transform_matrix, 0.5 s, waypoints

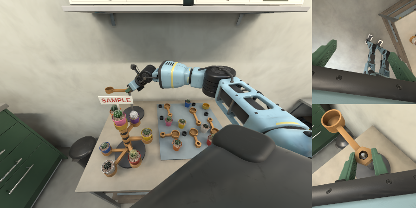R 731 -204 228, 65 37 -67, 49 -87 -1, 31. L 334 396 420, 0 0 -100, 26 -97 0, 110. Base. Head -32 40. Camera 151 -45 589, 65 -41 -64, -53 -85 0
right matrix: 0.587 0.489 0.646 0.731 0.324 -0.872 0.367 -0.204 0.742 -0.006 -0.670 0.228; gripper: 0.031
left matrix: 0.966 0.259 0.003 0.334 0.259 -0.966 -0.002 0.396 0.002 0.003 -1.000 0.420; gripper: 0.110
base: 0.000 0.000 0.000
head: -0.559 0.698

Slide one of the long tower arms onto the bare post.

right matrix: 0.587 0.488 0.645 0.731 0.323 -0.873 0.366 -0.204 0.742 -0.006 -0.671 0.085; gripper: 0.019
